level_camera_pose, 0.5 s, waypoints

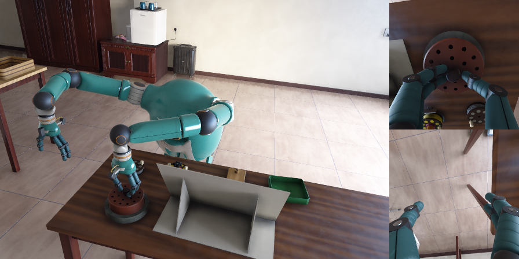R -555 695 1025, -1 100 1, 94 2 -35, 117, tips 0 -68 145, 12 66 147, -12 66 147. L -216 722 839, 1 100 0, -92 1 38, 27, tips 0 23 145, 12 -21 146, -12 -22 146. Base. Camera 1633, 3 47 88, 100 -6 0
R361674506499600501594502465117t500500500i500500500m500500500 L446681460501600500408501538027t500500500i500500500m500500500 B500500500

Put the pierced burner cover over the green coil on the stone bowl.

R361674506498600501594502465117 L448664461501600500407501538065t500519501i500480501m500482501
